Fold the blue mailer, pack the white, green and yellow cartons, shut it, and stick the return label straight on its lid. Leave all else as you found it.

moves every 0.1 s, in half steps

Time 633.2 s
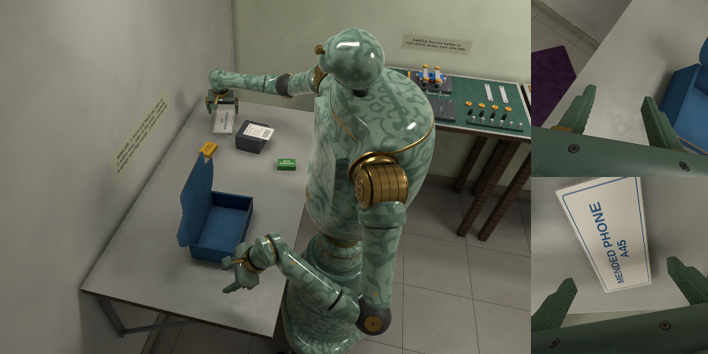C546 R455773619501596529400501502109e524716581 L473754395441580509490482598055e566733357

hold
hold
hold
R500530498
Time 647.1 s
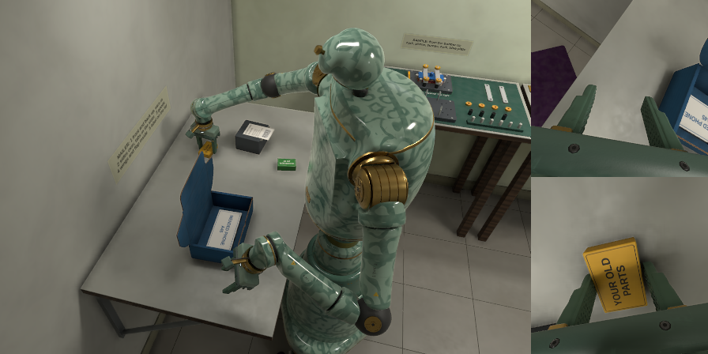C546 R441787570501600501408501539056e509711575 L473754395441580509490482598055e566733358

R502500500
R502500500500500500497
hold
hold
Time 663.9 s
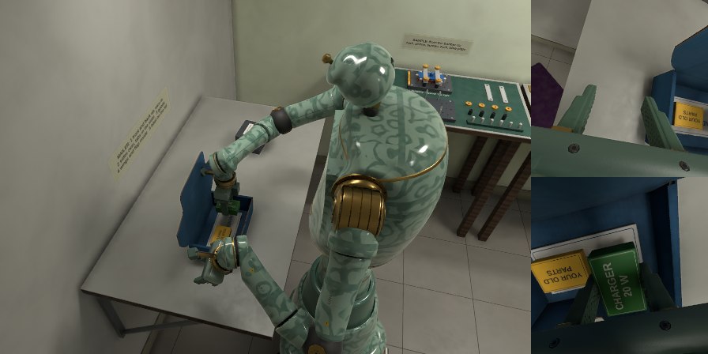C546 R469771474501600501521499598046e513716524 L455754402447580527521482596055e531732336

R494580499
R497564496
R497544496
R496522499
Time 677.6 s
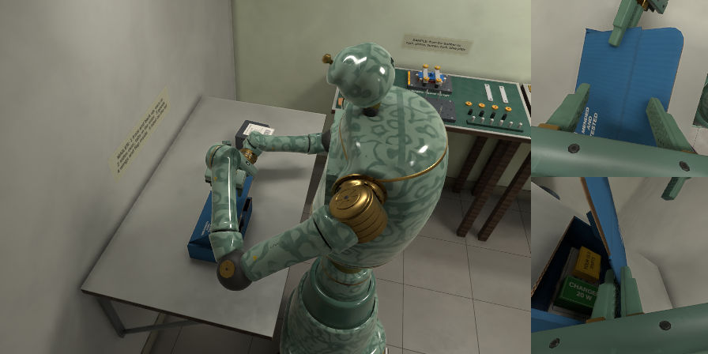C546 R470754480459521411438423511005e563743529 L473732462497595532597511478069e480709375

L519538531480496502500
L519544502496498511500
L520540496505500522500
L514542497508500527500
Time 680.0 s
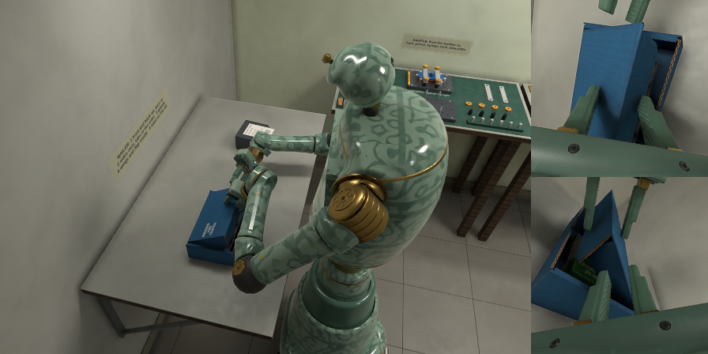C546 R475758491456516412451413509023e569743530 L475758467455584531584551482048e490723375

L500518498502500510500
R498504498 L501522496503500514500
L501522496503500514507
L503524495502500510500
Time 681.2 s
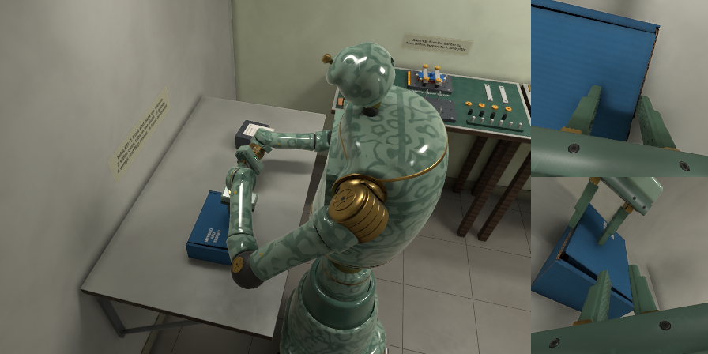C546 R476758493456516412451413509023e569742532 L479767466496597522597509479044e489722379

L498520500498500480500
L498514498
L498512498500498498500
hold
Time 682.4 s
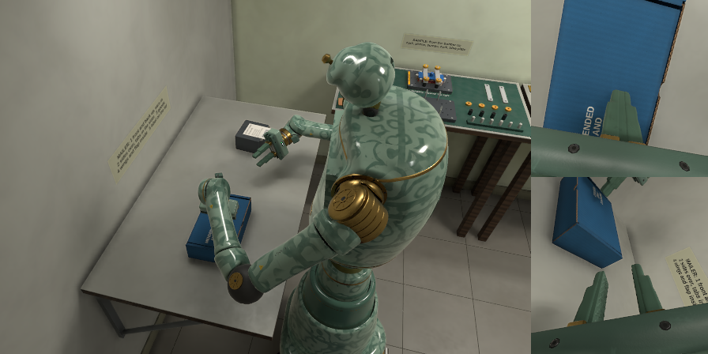C546 R495754519427521435464407510030e602737530 L465761453502594534598506479000e489719364

R557500594512528508500 L422492422524504505500
R553502595510524508500 L420490423524502505500
R551506598509522506500 L423490426523502503500
R547510598508520507500 L451496453515502503500
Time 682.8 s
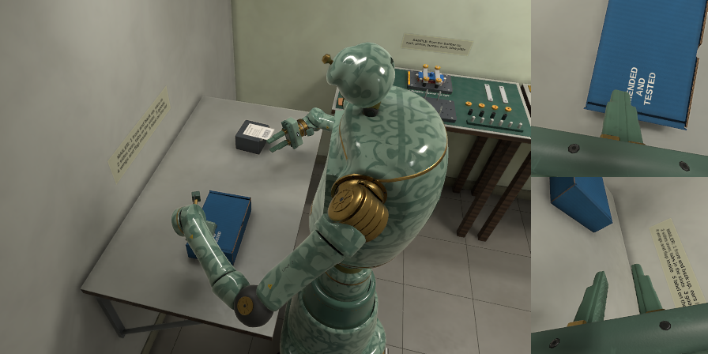C546 R507754539416521450471405509030e612734526 L450758437500587550597513478000e493717351

R546512601507518505500 L478502482
R541514598507516505500
R534516593507514505500e485504507
R527520590507514505500e464518505
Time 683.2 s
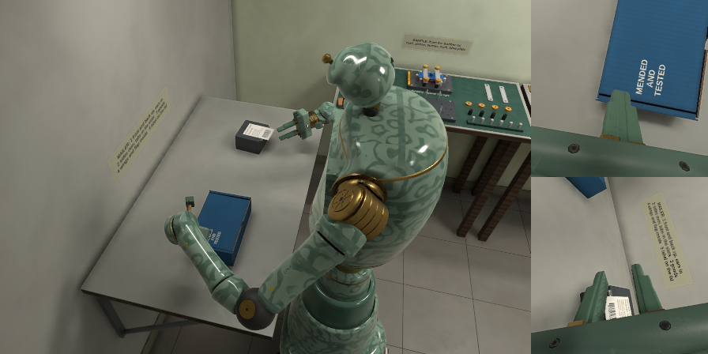C546 R515756557410520460475403508030e613733526 L447757436499585552597514478000e494717350

R517528588505514503500e451522512
R491550584505516503500e427528522
R469562574505514503500e412528527 L498504498
R470546541504510501500
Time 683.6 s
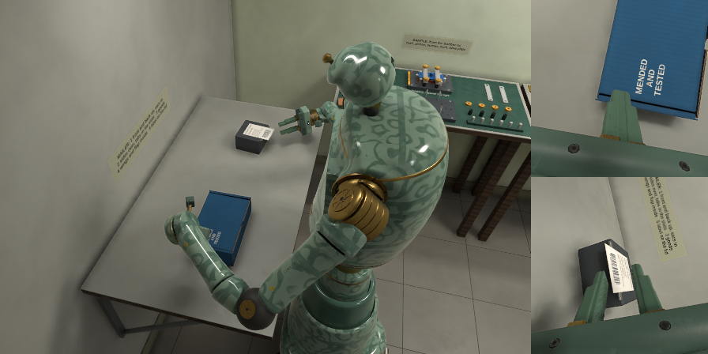C546 R516765578406517471480402506030e599739528 L447757435499585552596514478000e494717350

R484520513502504500500
hold
hold
hold
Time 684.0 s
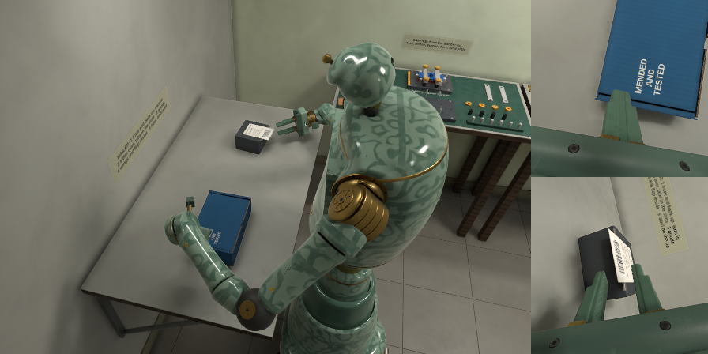C546 R515767580405517473480402506030e596740529 L447757435499585552596514478000e494717350

R495502497
L498504498
R497500496 L498504500
L498504500
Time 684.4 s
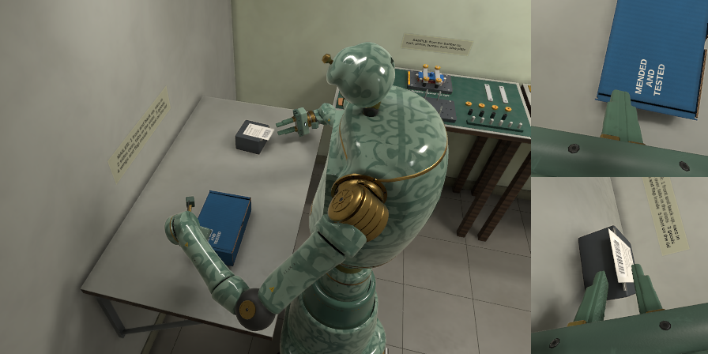C546 R514767580405518473480402506030e596740529 L447757435499585552596514478000e494717350

hold
hold
R481504490
R466506483
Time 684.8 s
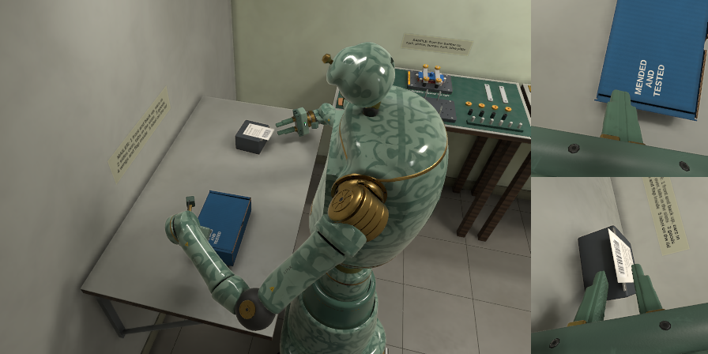C546 R513767579405518473480402506030e596740528 L448757436499585552596514478000e494717350

R457508480
R459508482500502500500
R473506487
hold
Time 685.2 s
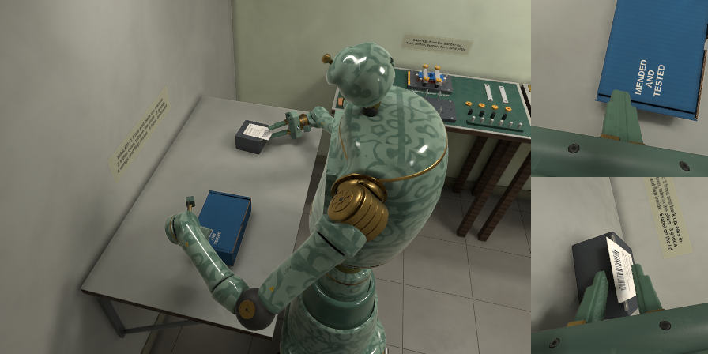C546 R506768576405517474481402506030e592742526 L448757436499585552597514478000e494717350

hold
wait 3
R500500498
hold
R499502496
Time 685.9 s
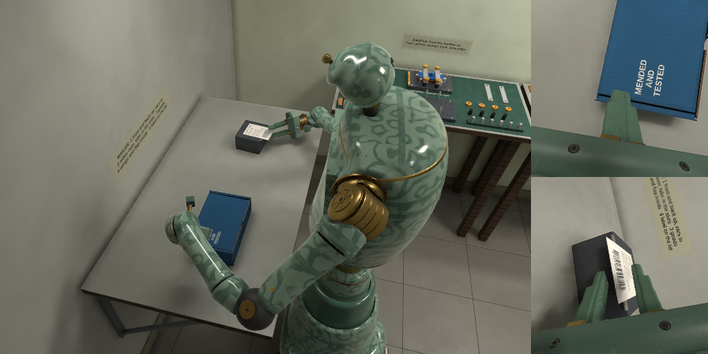C546 R506768577405517474481402506030e592742526 L448757436499585552597514478000e494717350

hold
hold
R497500496502500498470
hold
hold
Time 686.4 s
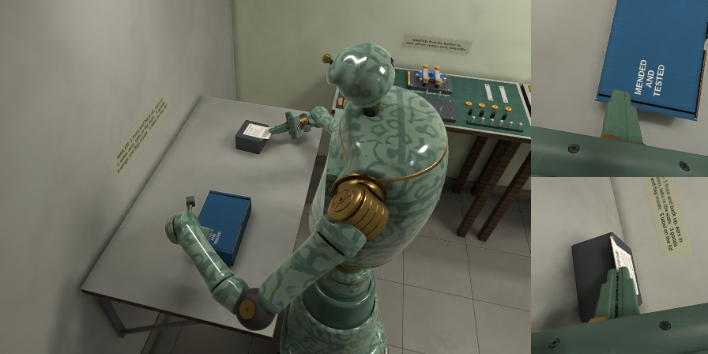C546 R506767576405518474480402505000e592742526 L448757436499585552596514478000e494717350

hold
R498506498
R498492498
R496476499
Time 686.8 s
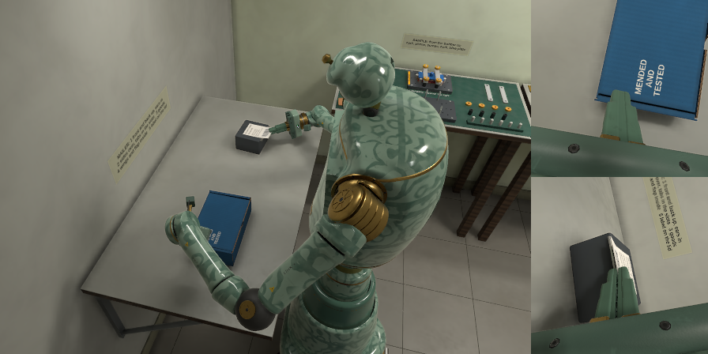C546 R506766576405518474480402505000e592742526 L448757436499585552597514478000e494717350

R494464499
R492460500
R490458500
R485456499
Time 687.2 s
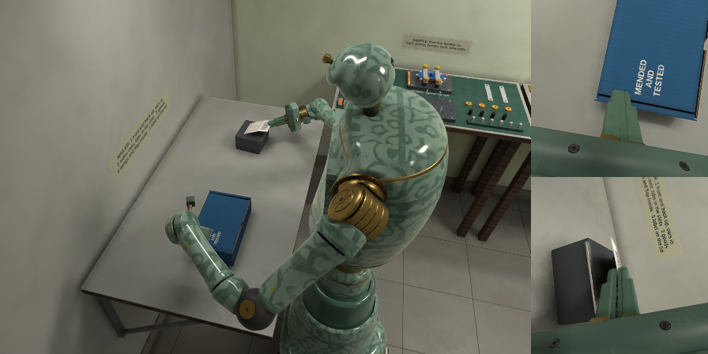C546 R505757577405518474480402505000e595741528 L448757436499585552596514478000e494717350

R478456490
R467458478501498496500
R452468449502498489500
R438476419505496485500
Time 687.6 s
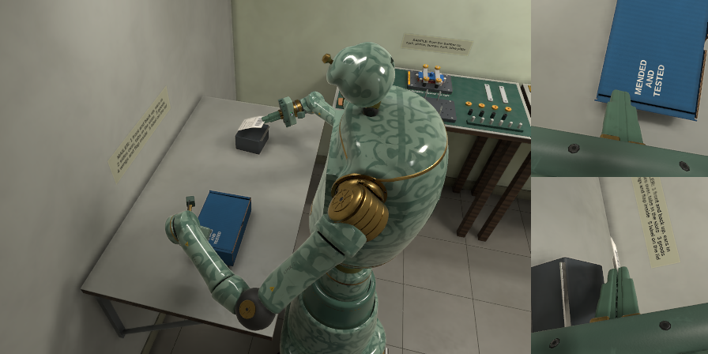C546 R497749570406523473475403504000e596740529 L448757436499585552596514478000e494717350

R432482400505496483500
R430482400505496483500
R432484400505496483500
R434486399506496482500e475506499
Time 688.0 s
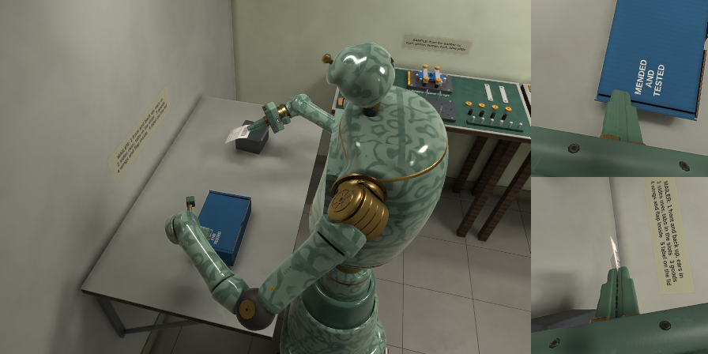C546 R484745549411535472463407500000e593742527 L448757436499585552597514478000e494717350

R439490396505496485500e469510490
R446492397504496489500e467514480
R453496395502496491500e473516471
R459500394e477516460
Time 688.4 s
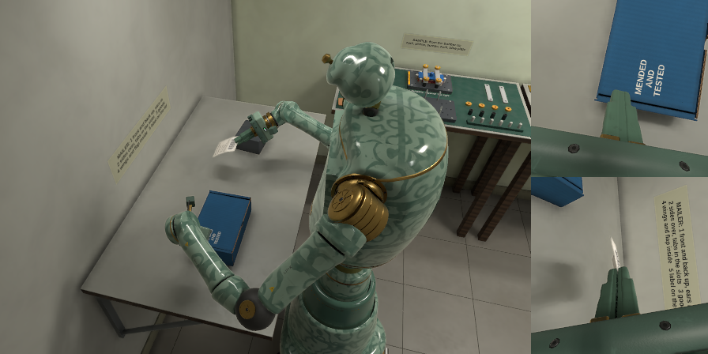C546 R473744529414543471456410496000e584745522 L448757436499585552597514478000e494717350

R465506391500496500500e486514446
R473510389498496502500e499512435
R480514386497496507500e511508426
R488520386496496509500e525504423
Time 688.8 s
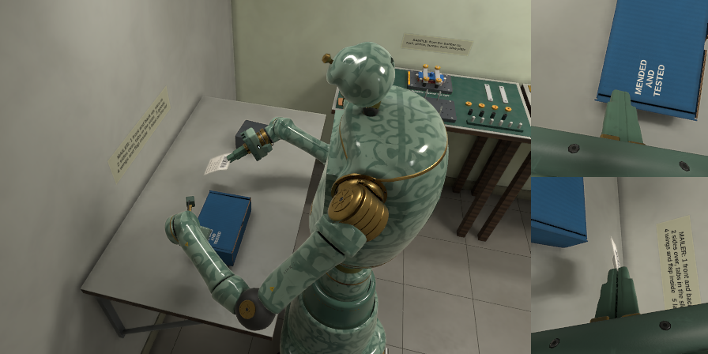C546 R469746506414540469459409496000e579749506 L448757436499585552597514478000e494717350

R494526385495496513500
R500528382493496516500e552492454
R503528381493496516500e557490488
R504530383491496516500e552492503
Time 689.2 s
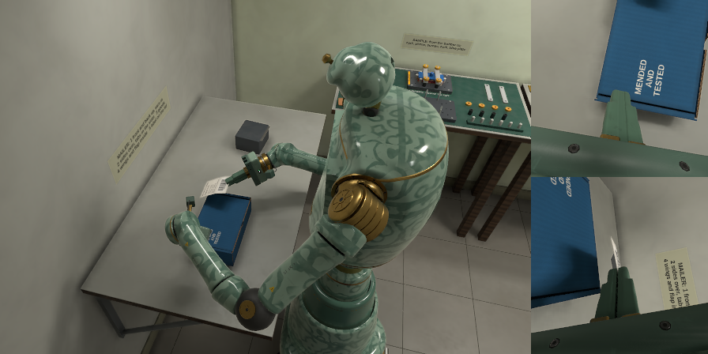C546 R469751481411529464470405499000e586748493 L448757436499585552596514478000e494717350

R504530383492496518500e542494514
R505530389494496518500
R504520430
R501510473
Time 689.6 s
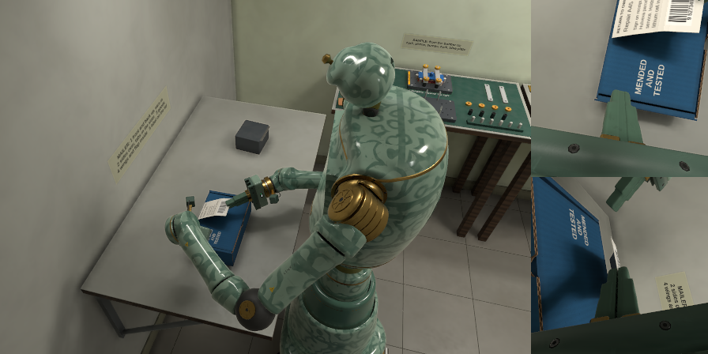C546 R470755463409519462479402503000e589747489 L448757436499585552597514478000e494717350

R497504496
hold
hold
hold
hold
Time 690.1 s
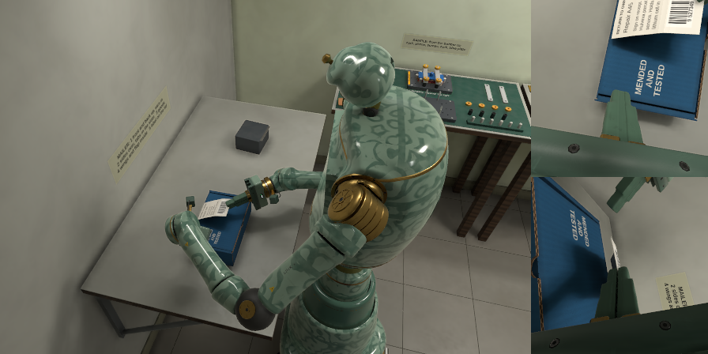C546 R470755463410519462479402503000e589747489 L448757436499585552597514478000e494717350

R496504501
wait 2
R498504498
hold
R505512497 L498506521
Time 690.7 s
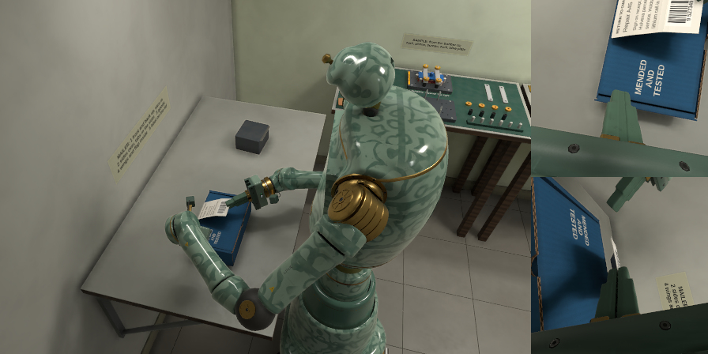C546 R470755464410519462479402503000e589747490 L448757436499585552597514478000e494717350

R517528494 L503510561
R523538493500500500500 L505512593
R518540496 L508512605
R509538496 L506514595
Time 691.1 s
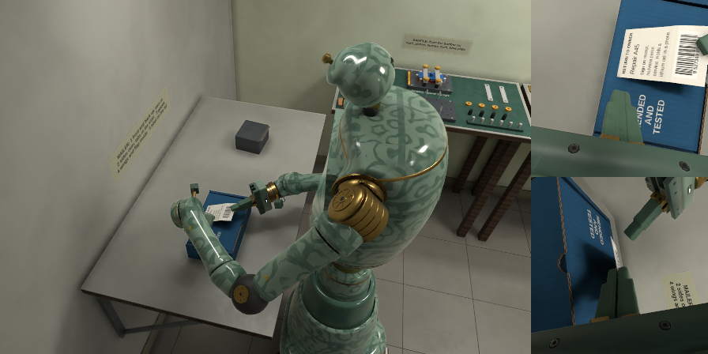C546 R474761463410518462479402503000e593747494 L449759452499586552597514478000e490720362

R505538497 L505520581
R503530495 L505528562
R500516498 L506536546
R498506498 L504538528
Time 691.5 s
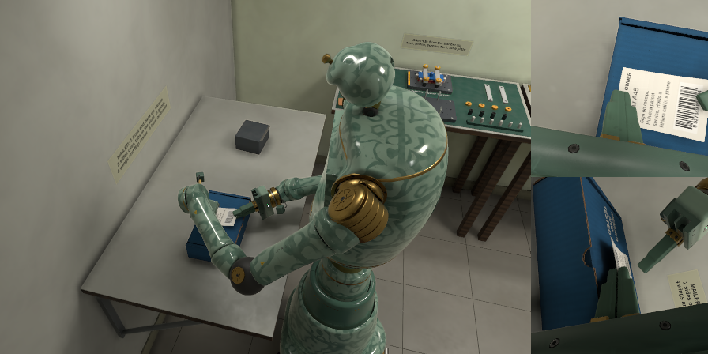C546 R476767463410518462479402503000e592747498 L451762465499586552597514478000e489722374

L500536510
L498526500
L497516496
R498500498500500500512
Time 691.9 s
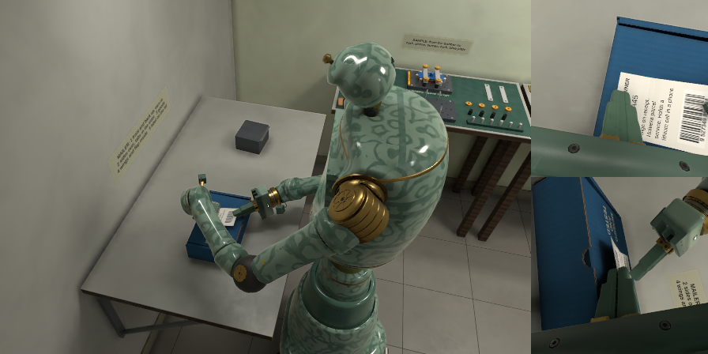C546 R476767463410518462479402503000e592747499 L451767468499585553596515478000e490723376

R496494499
R502492500
R512496499
R524500505 L495516497
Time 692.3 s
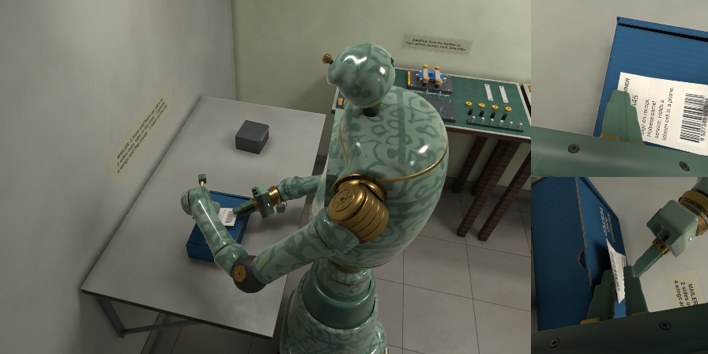C546 R476765463409518462479402503012e594746498 L451767468499585553596514478000e490723376

R530498514
R527494529 L495508497
R524490548e542480573 L495496497
R521482563 L507492494
